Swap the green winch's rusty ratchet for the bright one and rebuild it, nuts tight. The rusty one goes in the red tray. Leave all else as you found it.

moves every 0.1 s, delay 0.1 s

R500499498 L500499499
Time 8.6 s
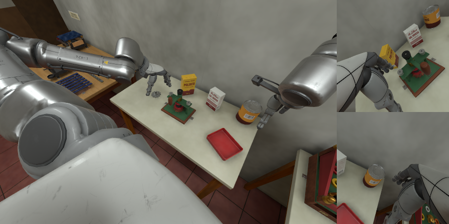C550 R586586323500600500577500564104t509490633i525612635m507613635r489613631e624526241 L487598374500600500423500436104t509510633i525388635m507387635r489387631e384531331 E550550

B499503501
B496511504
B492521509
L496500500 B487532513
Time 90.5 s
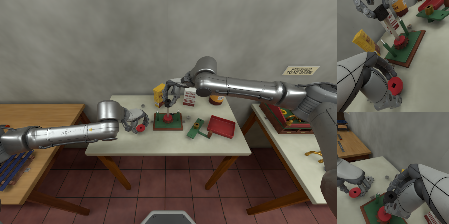C546 R498596369469593479443500582024t515528634i527568636m507569635r489546560e609554318 L462632353500600500442500418054t513484634i526415636m507413635r489455563e368577293 E500546

R536487509500507500500t501523493i497486496e522489486 L501487499m500501500r500501506
R546496512500508500500t501523493 L501485499r500500504
R550503513500508500500t501523493 L501488499
R549509513500508500500t501523493
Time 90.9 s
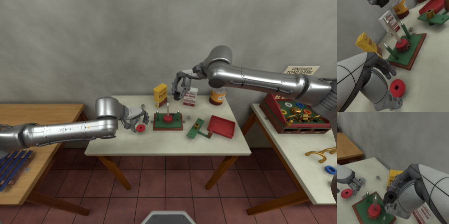C546 R514591373467593482452500588024t515528634i526568636m507569635r489546560e620550310 L462627353500600501442500418055t513485634i526413636m507413635r489457570e367573294 E500546

R548516513500509500500t501523493
R546521512500509500500t501523493
R542526511500508500500t501523493
R538532510500508500500t501523493
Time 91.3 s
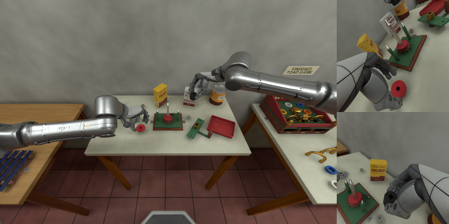C546 R535599380465593487464500593024t515528634i526568636m507569635r489546560e629554301 L462626353500600500442500418055t513485634i526413636m507414635r489457571e367573294 E500546

R531538508500508500500t501523493e507518488
R524543506500509499500t501523493e503522491
R517544503500509499500t501523493e499526494
R509543501501508500500t501523493e497531494
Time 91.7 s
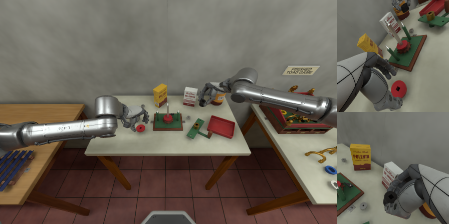C546 R547617383464593491476500597024t515528634i526568636m507569635r489546560e631563296 L462627353500600500442500418055t513485634i526413636m507414635r489457571e367573294 E500546

R503534500501506500500t501523493
R501521499t501523493
R499511499t501523493
R499506499t501523493
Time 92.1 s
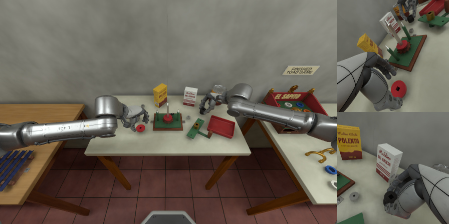C546 R549630384463593493482500598024t515528634i526568636m507569635r489546560e630571295 L462626353500600500442500418055t513485634i526413636m507414635r489457571e367573294 E500546

R499503499t501523493
Rt501523493
Rt501523493
Rt501523493
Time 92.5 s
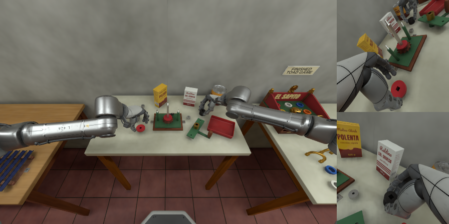C546 R549632384463593494482500598024t515528634i526568636m507569635r489546560e630572295 L462626353500600500442500418055t513485634i526413636m507414635r489457571e367573294 E500546

Rt501523493
Rt501523493
Rt501523493
R499498499t501523493 L499499499
Rt501523493
Rt501523493
Rt501523493
Rt501523493
Rt501523493
Rt501523493 Lt500503501i499496501m500505498
Rt501523493 Lt498510501i496488501m499523487
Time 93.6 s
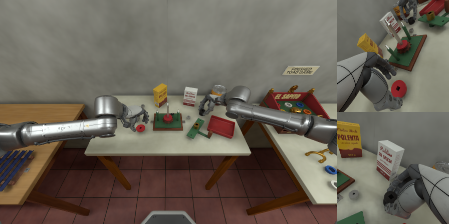C546 R549632384463593494482500598024t515528634i526568636m507569635r489546560e630572295 L462626353500600500442500418056t513485634i526412636m507415635r489457571e367573294 E500546

Rt501523493 Lt497519500i494481500m499536466
Rt501523493 Lt497521498i494481498m500532457
Rt501523493 Lt498516498i494487497m501516464
Rt501523493 Lm501503479
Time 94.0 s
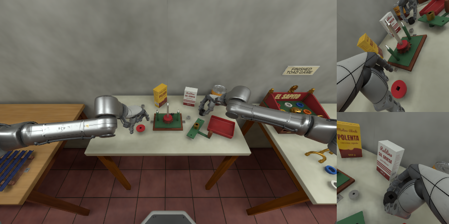C546 R549632384463593494482500598024t515528634i526568636m507569635r489546560e630572295 L462626353500600500442500418070t509508633i519390635m506453591r489457571e367573294 E500546

Rt501523493 Lm500500490
Rt501523493 Lm500500495
Rt501523493
Rt501523493
Rt501522493m499491496 Lt501497501i500501501
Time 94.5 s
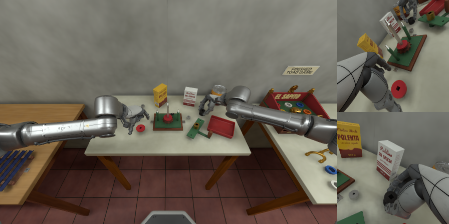C546 R549632384463593494482500598024t515528634i526568636m507569635r489546560e630572295 L462626353500600500442500418074t509511633i517388634m506453580r489457571e367573294 E500546

R500499499t500511497i499493498m500496498 L501491500499500498500t501494501i500509502
R500500499t500499500i500501500m501500500 L502479501497500495500t502491501i500513502
Rm500501500 L507466504495500493500t502490500i500514500
R499499498i500501500m500501500 L516457507495500493500t502490500i500510500
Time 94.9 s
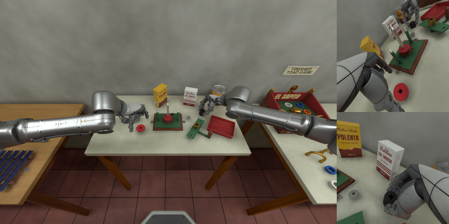C546 R549632384463593494482500598028t515526634i526569636m507570635r489546560e630572295 L464618354506600496443500418058t510501634i517401636m506453580r489457571e366568295 E500546

Rt500500499i500501500m500501500 L525454511495500493500t502490500i500509500
Rt500499500i500501500m500501500 L531457514495500493500t502490500i500505500
Rt499495500i499506500m500505500r500499501 L537463516495500492500t502490500i500503500e525485529
Rt499493500i499510499m500508500r500498505 L541471518495500493500t501496500i500504500
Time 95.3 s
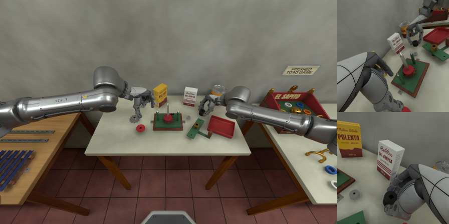C546 R549632384463593494482500598032t514524634i526572637m507572635r489546560e629572295 L477601360516598489443500418041t512489634i517409636m506453580r489457571e374560306 E500546

R500493499t499495500r500499507 L544485519495500493500t501497500i500504500
R500483499t500499500r500500507 L545503519496499492500i500503500
R500470499t500502500i500501500r500499506 L534521514496499492500t500490499i500510499m500500498r500500498
R500460499 L518534508496500493500t500499500i499501500m500499500r500500501
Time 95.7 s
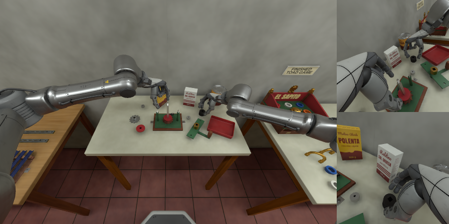C546 R548626384463593494482500598043t514520634i526580636m507579635r489545568e630568295 L495601367526595481443499418034t513484634i517415636m506453580r489457570e387564316 E500546

R499454498r500499503 L506539503497500494500t500498500i500504500m501500500r500500501
R498452498 L501537500t500504500i500496500m500500501
R499457499e502475504 L499534498
R500466499e500478505 L499533498
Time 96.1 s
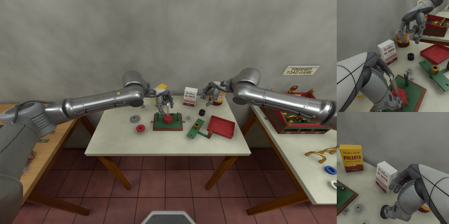C546 R549606384463593494482499598042t514522634i525580636m507579635r489544571e633557296 L498617368531592478443500418034t513484634i516415635m507453580r489457571e390575314 E500546

R499479499 L499528499
R499491499 L499520499i500499500
L500511499
L500504499
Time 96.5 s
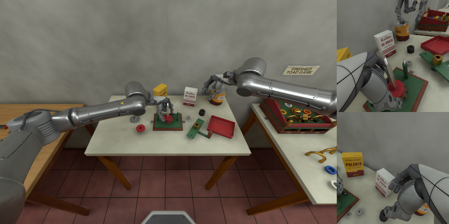C546 R549601384463593494482500598042t514522634i525580636m507579635r489544571e633553296 L498626368531592478443500418036t513485634i516414635m506453580r489457571e391581312 E500546

hold
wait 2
L499500499t501497500i500504500
L498500499501500501500t501496500i500505500
Li500505500
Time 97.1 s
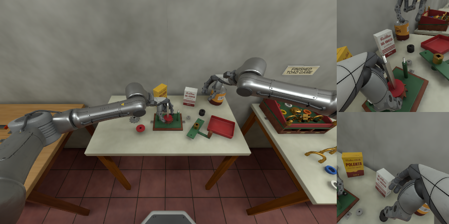C546 R549601384463593494482500598042t514522634i525580636m507579635r489544571e633553296 L498627368531593478443500418033t513484634i516415635m506453580r489457571e391581312 E500546

Lt501497501i500505500
Li500505500
Lt501498500i500505500
Lt500500499i500501500
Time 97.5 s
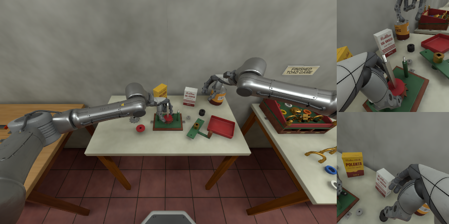C546 R549601384463593494482500598042t514522634i525580636m507579635r489544571e633553296 L497627368530593479443500418028t513481634i516421636m506453580r489457571e391581312 E500546

Lt501490498i501510498m500500499r500500498
Lt501481496i502519495m500500496r500500497
Lt502474495i503525493r500500497
Lt502475495m500500497r500500497
Lt502474494i503525493m500500497r500500497
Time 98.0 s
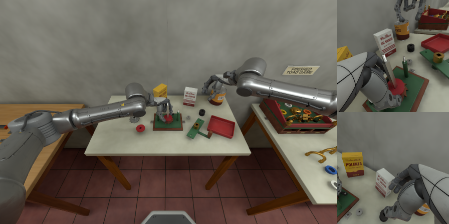C546 R549601384463593494482500598042t514522634i525580636m507579635r489544571e633553296 L497627368530593479443500418025t514479634i517423635m507453576r489457568e391581312 E500546

Lt502475494m500500497r500500497
Lt502475494m500500497r500500497
Lt502475494m500500497r500499497
Rt499497501i499505501m499496498 Lt502474494m500500497r500499497
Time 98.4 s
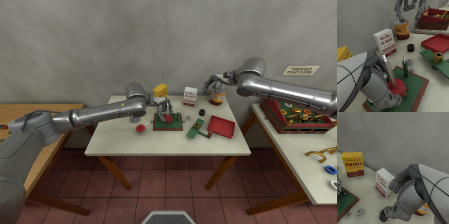C546 R549601384463593494482500598042t514522634i525580636m507579635r489544571e633553296 L497627368530593479443500418025t514479634i517423635m507453573r489457565e391581312 E500546

Rt498487502i497515502m498482486 Lt502474494m500500497r500499497
Rt496477501i495525501m499469465 Lt502474494m500499497r500499498
Rt496474498i493525497m500475455 Lt502474494
Rt497481497i493516496m501488462 Lt502475494m500499498r500498499
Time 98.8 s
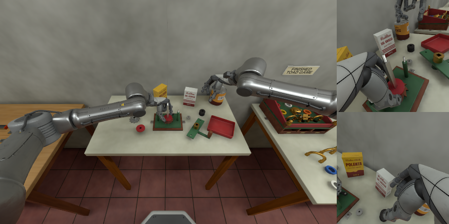C546 R549601384463593494482500598057t511504636i522601638m505553610r489544571e633553296 L497627368530593479443500418025t514479634i517423635m507452569r489455561e391581312 E500546

Rm501498480 Lt502475494
Ri498506498m501500492 Lt502475494
Lt502475494
R499498499t500503501i500501500 Lt502475494
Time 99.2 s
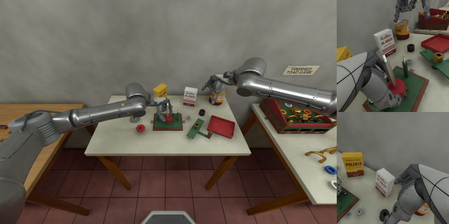C546 R549601384463593494482500598072t509490633i516609635m507547581r489544571e633553296 L497627368530593479443500418025t514479634i517423635m507452567r489453560e391581312 E500546

R495498498500499500500t501507501i500495501 L500493499t502475494
R490499497500497500500t501510501i500491501 L500486498t502475494
R484500495500496500500t502511500i500490500 L499476498t502474494e499485506
R480500493500496500500t501509500i500490500 L500468499t502475494e497479507
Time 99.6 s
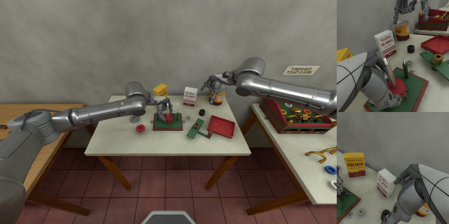C546 R546601383463593492479500598061t510499634i516603636m507548580r489544571e632554297 L497623368530593479443500418025t514479634i516422635m507452567r489453560e390578313 E500546

R476500491500495500500t501509498i500490497 L500460499t501475494
R473500491500495500500t502509494i500490493 L499454499t501475494
R472500491500496500500t502510491i500490490 L499453499t501475494
R471501491500496500500t502509490i500490491 L498457500t501475494
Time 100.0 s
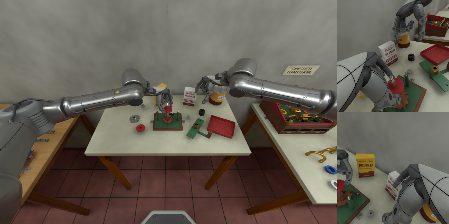C546 R535602380464593490473500596041t512511631i516589631m507548580r489544571e628556302 L497606368531593479443500418025t514479634i516423635m507452567r489453560e389567316 E500546

R472501491501496500500t502509493i501490494 L488469507t501475494
R472501491500495500500t502510497i501496498 L477479516t501475494
R471501491500495500500i500497500 L466489525t501475494
R471501491500496500500t500501502i500499500 L460497529500499500500t501475494
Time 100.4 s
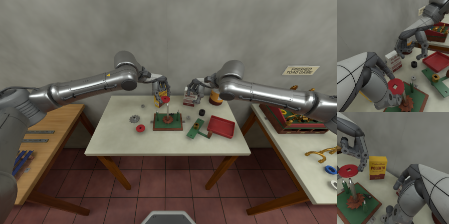C546 R523602376465593487466500594024t515523622i517579623m507548580r489544571e622560307 L491594373530593479443500418025t514479634i517423635m507452567r489453560e385559315 E500546

R472503491500496500500t499496503i501494499m500499499r500500499e484505513 L459504530t501475494
R472503491500495500500t499493500i500498500m500499500r500499500e485505512 L460510529t501475494
R472503491500496501500t500499498i500499500e483508512 L462518528t501475494
R472503491500496501500r500500501e482508512 L464524526t501475494
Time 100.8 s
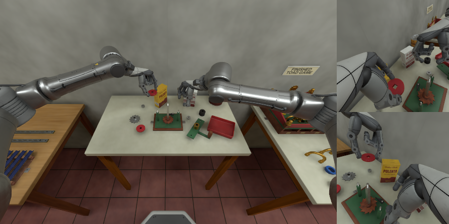C546 R511604373466593485460500592025t514520624i517575623m507547580r489543571e615562312 L473597387531593479443500418025t514479634i517423635m507452567r489453560e381559313 E500546

R473504491500495500500t501504499 L469530523t501475494
R475506491500495500500t501505499 L475537519t501475494
R480508493500496500500t501506499i501495499m500500499r500500499 L481543513t501475494
R486511495500497500500t500501500i500499500m500501500 L487544508500499500500t501475494
